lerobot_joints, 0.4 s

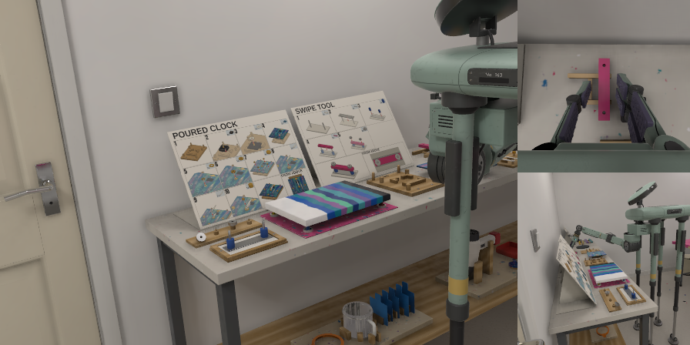R joints 81 90 -66 62 -92 83 -20, 738 -508 77, 50 -1 -86, 0 -100 1, 42. Torso joints 582. Base. Camera -660 1100 539, 83 -48 -26, -52 -85 -9
{"j1.pos": 81.3, "j2.pos": 90.1, "j3.pos": -65.6, "j4.pos": 62.1, "j5.pos": -91.6, "j6.pos": 82.9, "j7.pos": -20.0, "grip.pos": 35, "t1.pos": 581.7, "forward.pos": 0.0, "left.pos": 0.0, "turn_left.pos": 0.0}

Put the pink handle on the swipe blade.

{"j1.pos": 81.9, "j2.pos": 88.0, "j3.pos": -66.7, "j4.pos": 63.2, "j5.pos": -92.3, "j6.pos": 81.6, "j7.pos": -20.1, "grip.pos": 27, "t1.pos": 581.7, "forward.pos": 0.0, "left.pos": 0.0, "turn_left.pos": 0.0}
